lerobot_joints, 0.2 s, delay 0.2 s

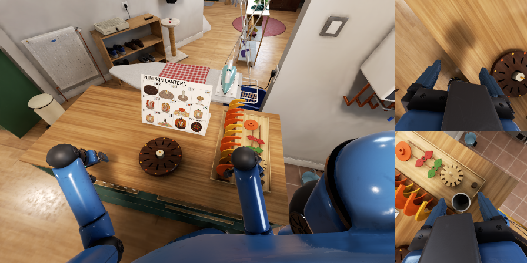R joints 4 -17 142 -30 -112 57, 317 -338 1029, 12 -48 -87, -97 -25 0, 76. L joints 12 11 115 0 -104 0, 536 312 1030, 37 8 -93, 21 -98 0, 94. Torso joints 764. Base. Camera 101 -22 1681, 57 -18 -80, -30 -95 0
{"right_j1.pos": 4.1, "right_j2.pos": -17.2, "right_j3.pos": 142.4, "right_j4.pos": -30.5, "right_j5.pos": -111.7, "right_j6.pos": 56.5, "right_grip.pos": 81, "left_j1.pos": 12.1, "left_j2.pos": 10.9, "left_j3.pos": 115.4, "left_j4.pos": 0.2, "left_j5.pos": -104.4, "left_j6.pos": -0.1, "left_grip.pos": 100, "t1.pos": 763.7, "forward.pos": 0.0, "left.pos": 0.0, "turn_left.pos": 0.0}

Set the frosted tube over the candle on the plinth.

{"right_j1.pos": 4.0, "right_j2.pos": -17.3, "right_j3.pos": 141.8, "right_j4.pos": -30.6, "right_j5.pos": -111.2, "right_j6.pos": 56.6, "right_grip.pos": 81, "left_j1.pos": 12.1, "left_j2.pos": 10.9, "left_j3.pos": 115.4, "left_j4.pos": 0.2, "left_j5.pos": -104.4, "left_j6.pos": -0.1, "left_grip.pos": 100, "t1.pos": 763.7, "forward.pos": 0.1, "left.pos": 0.1, "turn_left.pos": 0.0}
